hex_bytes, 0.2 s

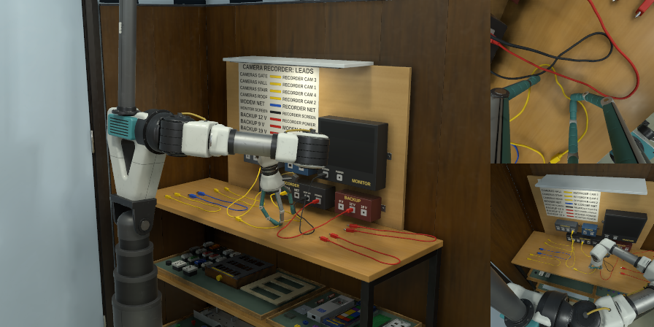R 115 703 2089, 17 96 20, -63 26 -73, 48, tips 0 -81 200, 1 1 199, -7 6 198. Base. Camera 717, 0 23 97, 100 1 0

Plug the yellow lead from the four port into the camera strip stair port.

800800800800800800BBD800890827813809809800800800800800800
